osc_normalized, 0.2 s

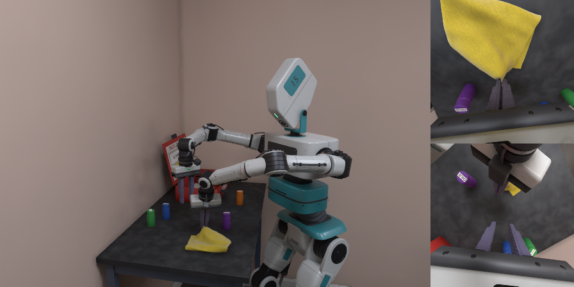R 532 -196 137, 0 1 -100, 99 13 0, 38. L 490 -97 40, -10 -34 -94, 95 -30 0, 4. Base. Camera 1053 1092 669, -45 -87 -19, -89 46 0

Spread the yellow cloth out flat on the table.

[0.000, 0.000, 0.000, 0.000, 0.000, 0.000, 0.41, 0.047, 0.075, 0.136, 0.070, -0.031, -0.373, 0.91, 0.000, 0.000, 0.000]
